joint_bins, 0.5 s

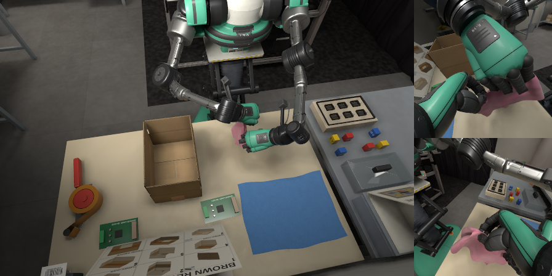R joints 66 29 -46 83 103 -100 -31, 447 -69 977, -45 0 -89, 1 100 0, 0, tips 16 44 123, 22 58 126, 4 57 126, -13 52 123, -28 52 109. L joints 84 -9 -51 20 91 -95 -54, 534 -65 933, -46 1 -89, -1 100 1, 0, tips 14 -49 120, 18 -60 126, 4 -57 125, -13 -52 122, -27 -54 110. Torso joints 247. Base. Camera 964 -307 1711, -50 9 -86, 17 99 0

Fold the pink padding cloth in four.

125 134 130 134 129 128 127 0 128 128 128 128 128 128 128 128 128 128 128 128 128 128 128 128 125 128 129 127 131 129 0 128 128 128 128 128 128 128 128 128 128 128 128 128 128 128 128 128 128 128
